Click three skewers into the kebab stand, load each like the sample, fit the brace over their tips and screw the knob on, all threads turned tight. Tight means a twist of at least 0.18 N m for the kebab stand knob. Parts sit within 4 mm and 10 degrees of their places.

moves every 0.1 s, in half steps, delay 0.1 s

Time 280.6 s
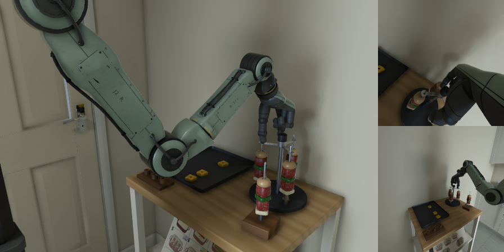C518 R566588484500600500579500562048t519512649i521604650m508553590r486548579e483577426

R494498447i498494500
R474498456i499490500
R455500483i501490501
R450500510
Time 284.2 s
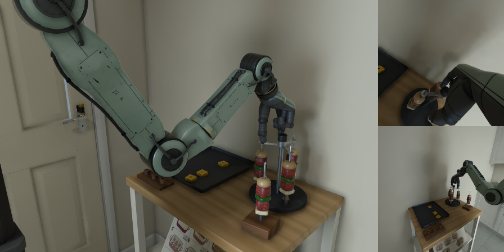C518 R566588485500600500579500561048t519512649i521603650m508553590r486548579e482577427

hold
Ri499496499
Ri499494499
hold
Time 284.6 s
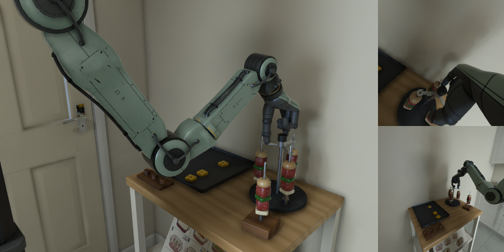C518 R567588484500600500579500561048t519512649i520605650m508553590r486548579e482577427

Ri499493500
Ri499492500
R498496491
R502496476i499491500
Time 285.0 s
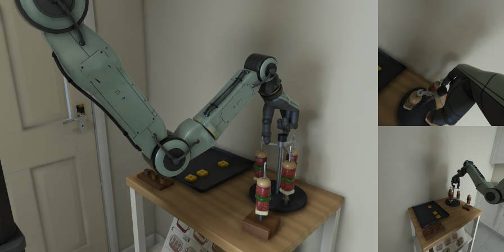C518 R567588484500600500579500561048t519512649i519604649m508553590r486548579e482577427

R502498457
R490496450i500488500
R472496456i501486501
R455498481i502488501
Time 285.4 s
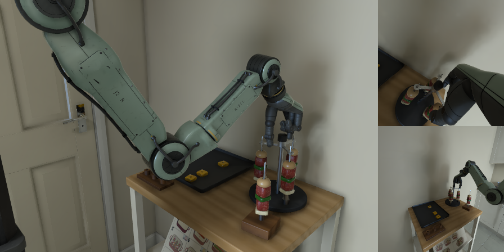C518 R567588476500600500580500560046t519512649i518600649m508553590r486548579e480579423

R451500508i501498500
R464502536i501505500
R483502551i500507500
R511502546
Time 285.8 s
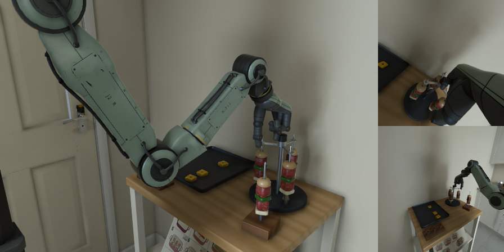C518 R558588480500600500580499561044t519512649i519596650m508553590r486548579e476581425

R536500531i500503500
R542498506
R539498485
R527498482
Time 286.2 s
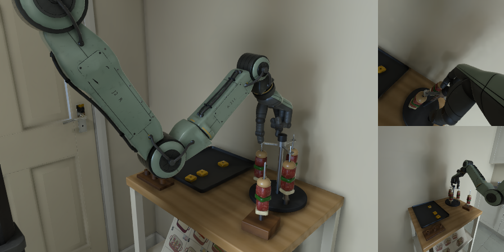C518 R564588486499600500579500561046t519512649i521600650m508553590r486548579e482577427

Ri497500500
R504498491i497497500
hold
Ri499494500
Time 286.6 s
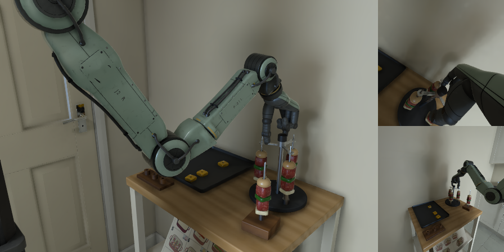C518 R567588484500600500579500561048t519512649i519605650m508553590r486548579e483577427

hold
Ri500493500
Ri500492500
R498498491
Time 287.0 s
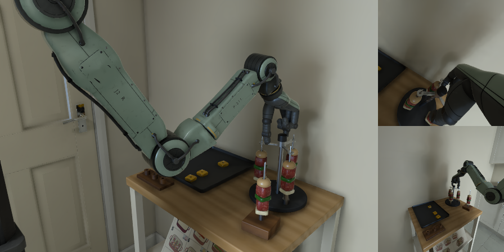C518 R567588484500600500579500561048t519512649i519604650m508553590r486548579e482577427

R502498476i500491499
R502498457i500490499
R490498450i500488500
R472496456i501486500
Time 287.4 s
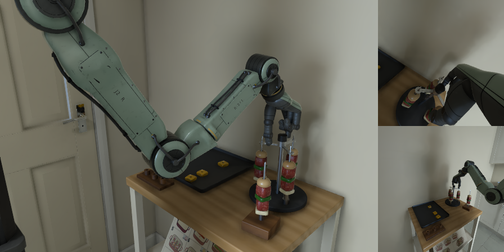C518 R568588479500600500579500561048t519512649i518605649m508553590r486548579e482578424

R453498480i502488500
R451500508i501498500
R464502536i500505501
R485502552i500507501
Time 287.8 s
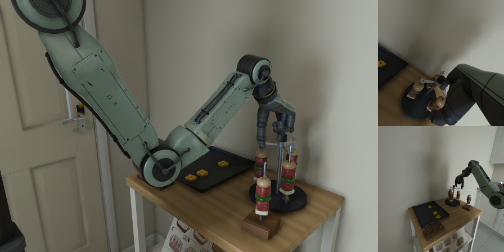C518 R559588477501600501580499561043t519512649i519593649m508553590r486548579e476581423

R513500547i500506500
R534498529
R542498506
R541500483
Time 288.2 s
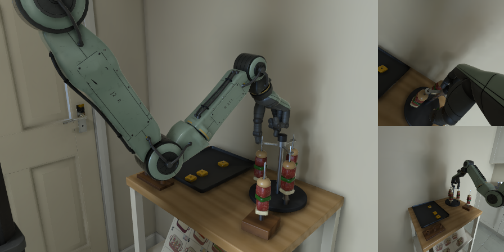C518 R562588486499600500579500561045t519512649i520598650m508553590r486548579e481578428

R532500463i498503500
R519498447
R495498445
R472498456i499490501
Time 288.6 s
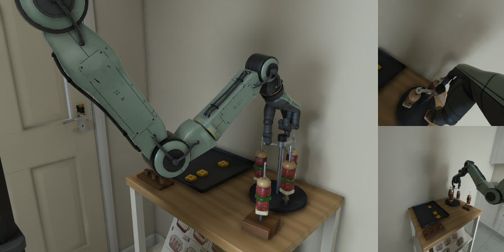C518 R568588479500600500579500561050t519512649i519608649m508553590r486548579e482578424

R455498483i500491501
R452500511i500495500
R464502536i501500500
R486502550i501502500
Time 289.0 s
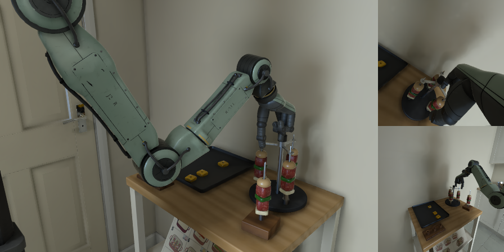C518 R559587477500600501579499561045t519512649i518598650m508553590r486548579e476581423

R514502545
R534500531
R542498506
R541498485i499503500
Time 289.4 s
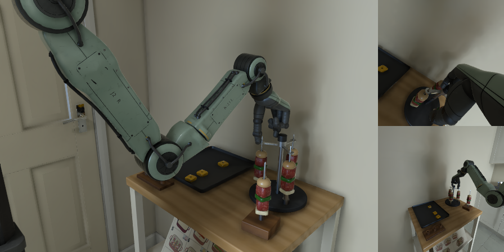C518 R562588486499600500579500561045t519512649i520598650m508553590r486548579e481578427

R527500482
Ri497500499
R502498490i498497499
hold
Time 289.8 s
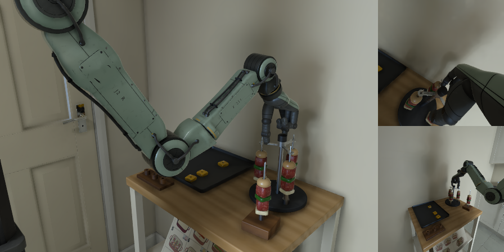C518 R567588484500600500579500561048t519512649i520605650m508553590r486548579e482577427

Ri499494500
R500498498t500502500i499497500
R514498503t500505500i500498500
R526500511t500509500
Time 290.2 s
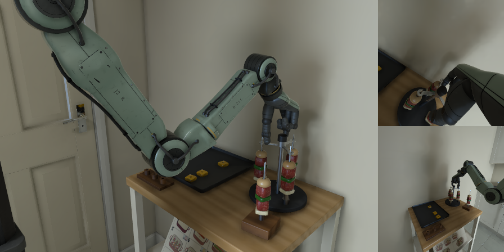C518 R567588484500600500579500561047t519512649i519605649m508553590r486548579e483576427

R529504515500498500500t501511500
R527504517500492500500t500499500i500496501
R516502512500484498500t501501500i501491501m500500498r500501499
R505500503500474498500t500499500i501496500m500499500r500501500
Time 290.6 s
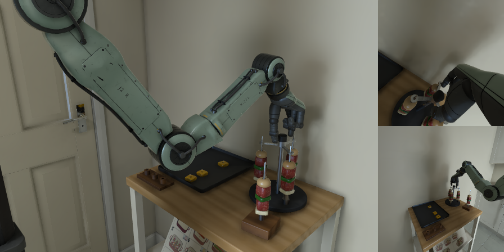C518 R574589487499600500576501564039t520520649i519602650m508553590r486548579e488573429

R500500498500468498500t500503500i500495500m500500501
R500500498502466500500t500503500i500495500m500500501r500500501
R500500500502464500500t500503500i500491500
R502500500500464500500t500503500i500495500
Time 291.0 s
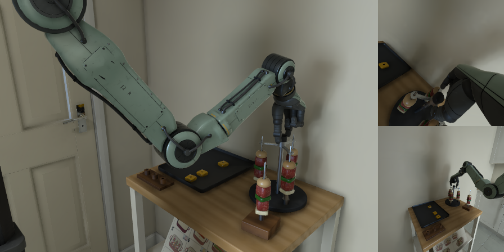C518 R574589487500600500558500581033t520522649i520594650m508552590r486549580e492571428

R500502500500466500500t500503500i500495500
R498500500500466500500t500501500
R498498500500464500500t500505499i500492499m500500498r500500498
R500500500501464502500t500501500i500498500m500501500r500499500
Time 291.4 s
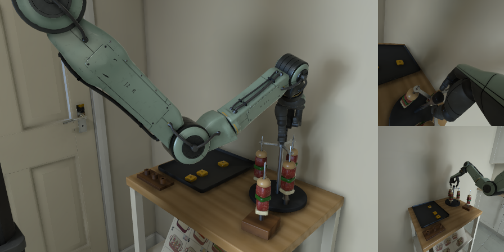C518 R574589488501600500534500594027t520524649i520588650m508552589r486549580e497567427

R502500500501466502500t500503500i500496500m500501500
R500500500500466500500t500499500i500502500m500500501r500500501
R500500500500466500500
R498500500500466500500t500499500
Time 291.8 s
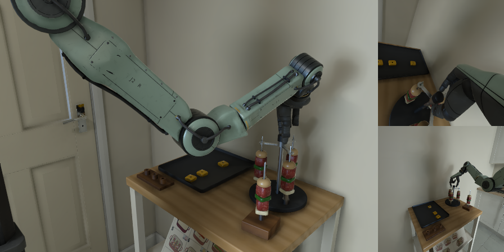C518 R574589488500600500507500600024t520526648i520585650m508553589r486548580e503562428

R498500500500464500500
R500500500500464500500
R500500502500466502500
R500500500500466502500
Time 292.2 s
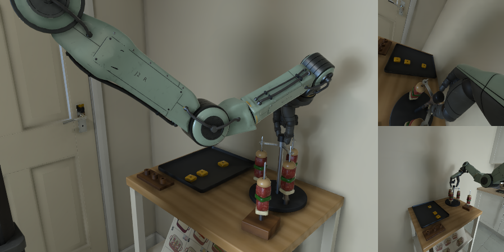C518 R573589488500600500479500598025t520526648i520587650m508553589r486548580e509555430

R500500500500464500500
R500500500500466500500
R500498502500466500500
R500498502500464500500
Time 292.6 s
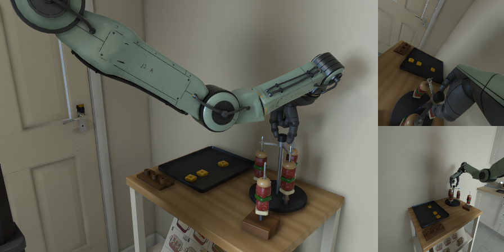C518 R573589488500600500454500589025t520526648i520587650m508553589r486548580e514546432

R500500500500464500500
R500502500498468500500
R500500500498474500500
R500498500500482500500
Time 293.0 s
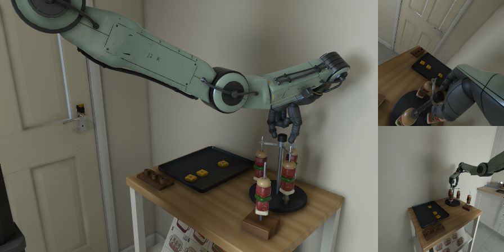C518 R573590488500600500432500574025t520526648i520587650m508553589r486548580e519536436

R500498500500490500500
hold
hold
hold
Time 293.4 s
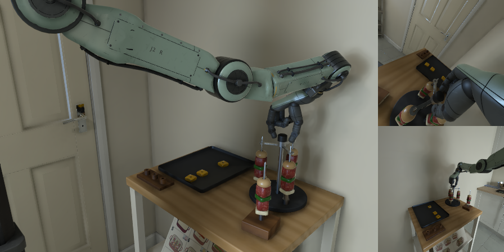C518 R574589488500600500428500569025t520526648i520587650m508553589r486548580e520534437

Rt500503500i500498500
Rt500505500i500496500
hold
Rt500504500i500496500
Rt500503500i500496500
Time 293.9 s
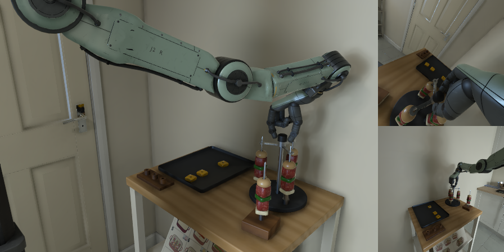C518 R574589488500600500428500569019t520530648i520584650m508552589r486548580e520534437

Rt500503500i500496500
Rt500503500i500496500
Rt499504500i500496500
Ri500496500
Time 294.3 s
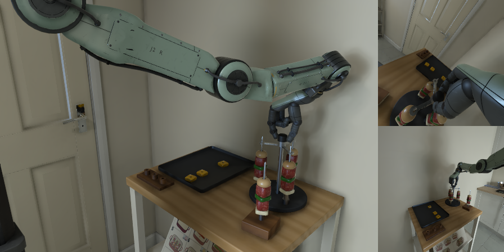C518 R573589488500600500428500569013t519534649i520579650m508552589r486548580e520534437

Rt500504499i500495499
Rt502515495i503484495m500500497r500500497
Rt503526491i504474491m500500496r500500496
Rt503528490i505472489
Rt503529490m500500496r500500497
Rm500500496r500500497
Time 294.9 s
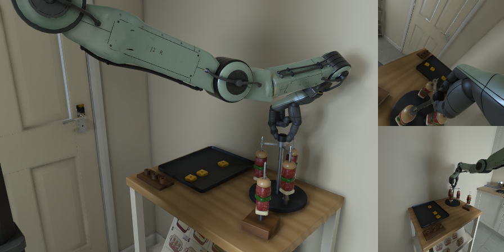C518 R573590488500600500428500569010t520536648i521577649m508553585r487548576e520534437

Rm500500496r500500497
Rm500500496r500501497
R500500500500508500500m500500496r500501497
R500500500500524500500
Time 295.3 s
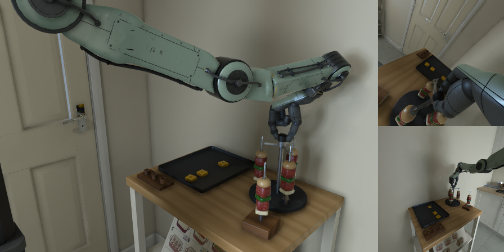C518 R574590488500600500428500570010t520536648i521577649m508553580r486549572e520535437

R498500500500534500500m500501497r500501497
R498500500500534500500
R498500500500534500500
R500500500500536500500t504528490m500501499r500501498
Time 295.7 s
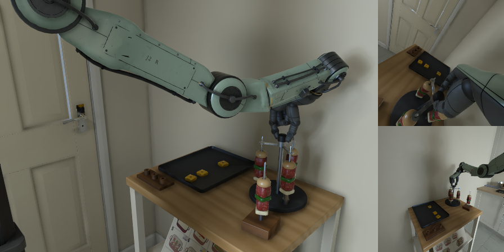C518 R574590488500600500447500585010t519536648i521577649m508554577r486550569e515546433

R500500500500536500500
R500500500500536500500
R500500502500536500500
R500500502500534498500
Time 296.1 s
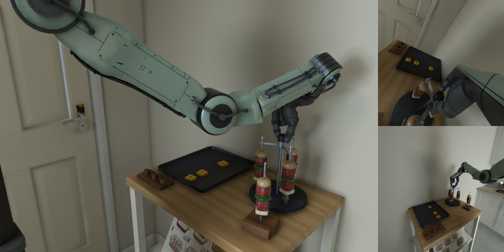C518 R574590488500600500473500596011t519536648i521577649m508555576r486551567e509555430

R500500502500534498500
R500500502500536500500
R500500502500536500500
R500500502500534500500
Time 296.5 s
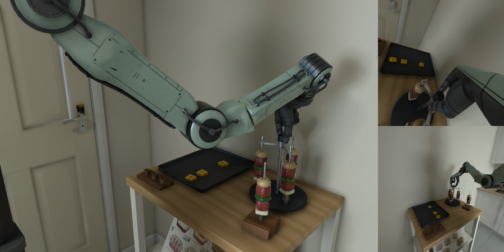C518 R574590487500600500500500600011t519536648i521576649m508555576r486551567e503562428

R500500502500534500500t505529490r500501500
R500500502500536500500
R500500502500536498500
R499500504500534498500
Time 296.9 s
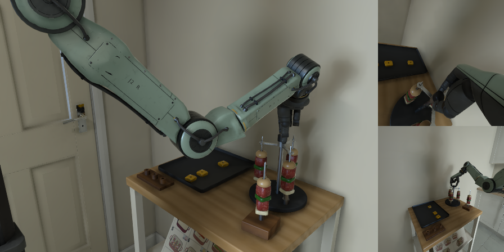C518 R574590487499600500527500596011t520536648i521576649m508555576r486552567e497567427

R499500504500534500500
R499500504500536500500
R499500504498536500500
R499500504498534500500
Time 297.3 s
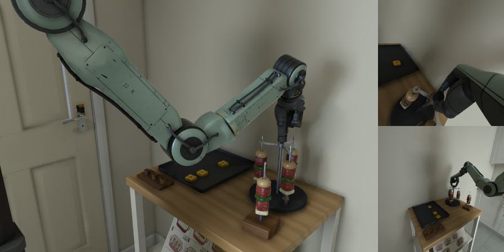C518 R574590487500600501553500585011t520536648i521576649m508554576r486552567e492571427

R499500504500534498500
R501500504500536498500
R501500504500536500500
R501500504498534500500
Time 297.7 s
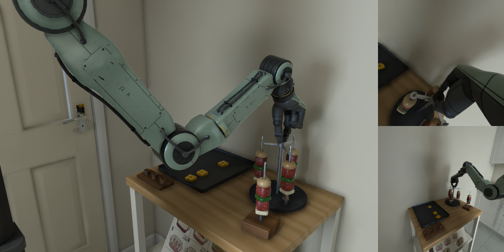C518 R574590487500600501574500568011t519536648i521576649m508554576r486552567e487574429

R501500504498534500500
R501500504498536500500
R501500504500536500500
R501500502500536498500
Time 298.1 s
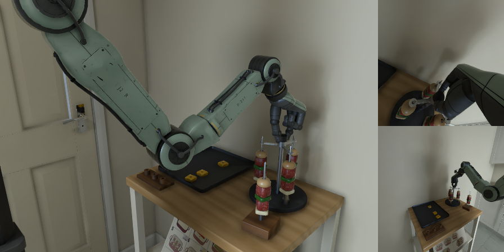C518 R573590487500600500589500545011t518535648i521576649m508554576r486552567e484574431

R501500502498536500500t508529489i504474490
R503500505498536500500
R503500503498530500500
R501498502498520500500
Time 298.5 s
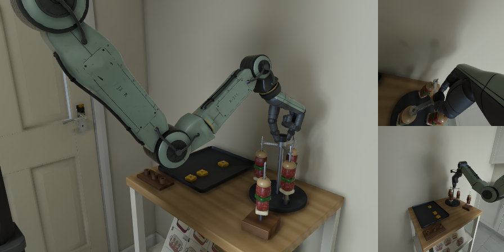C518 R573590487500600501598500520011t517535648i521576649m508554576r486552567e483574434

R501498502498514500500t510530490
R501500502498514500500
R501500502500512500500
R501498502500512500500
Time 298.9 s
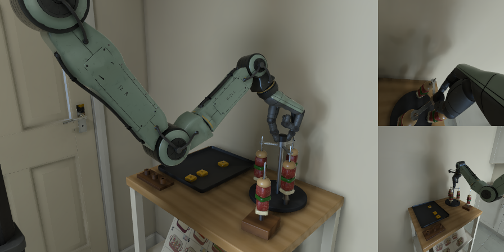C518 R573590487500600500600500509011t516535648i521576649m508554576r486552567e483574436

R501498502498512500500
R501500502498512500500t512530490i504475491
R501500502500512500500
R501498502500514500500
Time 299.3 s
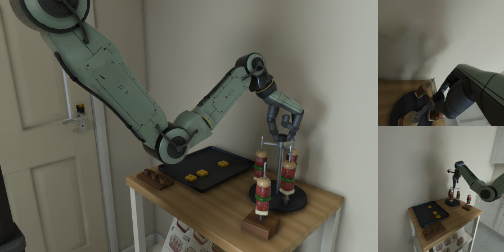C518 R573590487500600501600500500011t516535648i521576649m508554576r486552567e482573437

R503500503498514500500
R502500507498512500500t512530489
R502500507500512500500
R502500507500512500500
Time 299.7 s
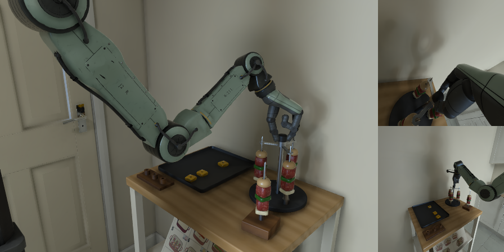C518 R573590486500600500600500491010t517535648i521575649m508554576r486552567e483573438

R502500507498512500500
R502500507498512500500
R502500507500512500500t514530489
R504500507500512500500
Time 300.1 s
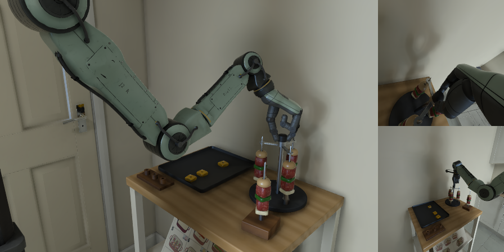C518 R573590486501600500598499482010t516536648i521575649m508554576r486552567e483572440

R504500507500510502500
hold
Rt516530489i504477492
hold
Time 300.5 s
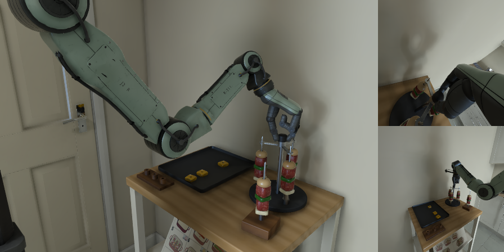C518 R573590486500600500597500477010t516535648i521574649m508554576r486552567e483571441

hold
R501502502
hold
hold
hold
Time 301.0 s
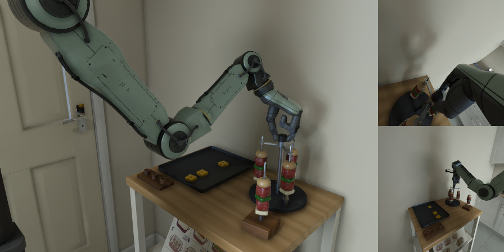C518 R573590486500600500597500477010t518536648i522574649m508554576r486552567e483571440

Rt514527491i503480493
Rt507513497i501491497
Rt499500500i500500501
Rt500499500i500501500
hold
Rt502500499i500501499
Rt503499500i500502500
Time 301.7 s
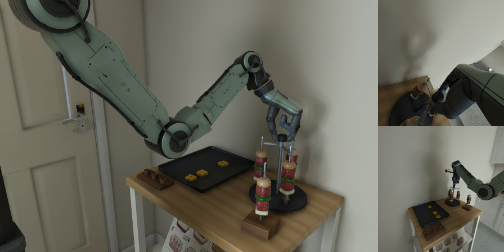C518 R573590486500600500597500476014t516533648i521576650m508554576r486552567e483571441

Rt503495500i499506500m500499502r500499502
Rt504495500i499506500m500499506r500498506
Rt504496500m500500507
Rt501499500m500500507r500499506
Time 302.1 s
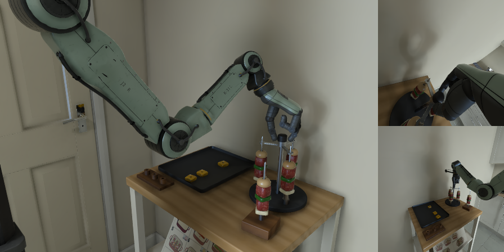C518 R573590487500600500597500477021t519528648i520582649m508553580r486550571e483571441

Rr500499506
Rt499501501i499500501r500499506
Rm500500503r500499504
hold
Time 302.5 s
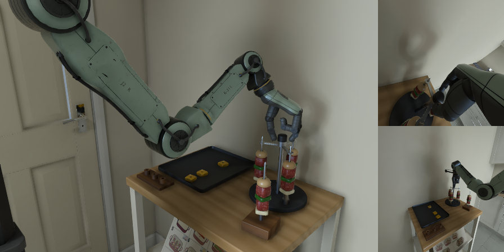C518 R573590486500600500597500477022t520528649i520584650m508553585r487549578e483571441

hold
R500498502500490500500m500500502
R501498504500478500500
R503498503500470500500
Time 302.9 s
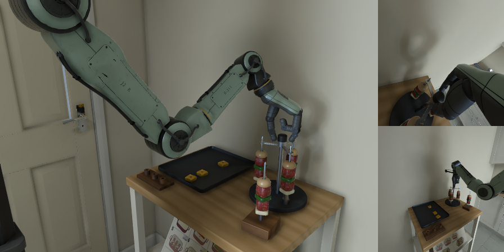C518 R573590487500600500598500482021t520528649i520584650m508553588r487549579e483572440

R502498500500468500500m499499501
R500500500500468498500
R500500500500468498500
R500500500502468500500
